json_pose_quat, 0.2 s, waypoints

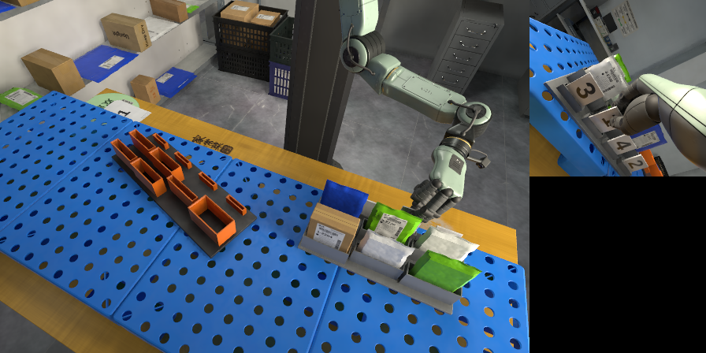R 554 329 166, 37 -44 -82, 92 3 40, 0, tips 20 47 148, 32 64 150, 9 65 149, -13 49 71. Camera 1048 94 774, -62 -18 -76, -29 96 1
{"arm": {"position": [0.554, 0.329, 0.166], "rotation": [0.303, 0.696, 0.651, -0.016], "gripper": 0.000, "thumb": [0.020, 0.047, 0.148], "index": [0.032, 0.064, 0.150], "middle": [0.009, 0.065, 0.149], "ring": [-0.013, 0.049, 0.071]}}

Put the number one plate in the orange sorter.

{"arm": {"position": [0.548, 0.325, 0.198], "rotation": [0.305, 0.694, 0.651, -0.014], "thumb": [0.023, 0.072, 0.138], "index": [0.028, 0.052, 0.145], "middle": [0.007, 0.054, 0.144], "ring": [-0.013, 0.050, 0.069]}}
